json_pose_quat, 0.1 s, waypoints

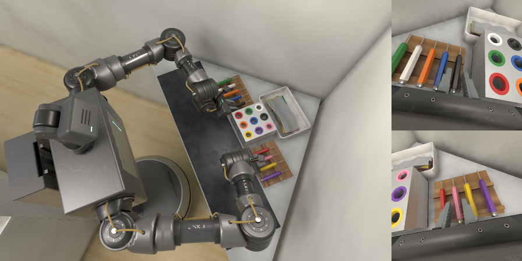R 611 -176 863, 71 -1 -71, -1 -100 0, 25. L 615 110 856, 71 0 -71, 0 -100 0, 25. Base. Camera 308 -351 1969, 8 35 -93, 93 -37 -6
{"right": {"position": [0.611, -0.176, 0.863], "rotation": [0.002, 0.924, -0.002, 0.382], "gripper": 0.025}, "left": {"position": [0.615, 0.110, 0.856], "rotation": [0.001, -0.924, 0.002, -0.383], "gripper": 0.025}, "base": [0.000, 0.000, 0.000]}

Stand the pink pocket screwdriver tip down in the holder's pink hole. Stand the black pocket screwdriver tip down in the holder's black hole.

{"right": {"position": [0.612, -0.175, 0.839], "rotation": [-0.002, 0.924, 0.002, 0.383]}, "left": {"position": [0.615, 0.108, 0.838], "rotation": [0.001, -0.925, 0.007, -0.380]}}
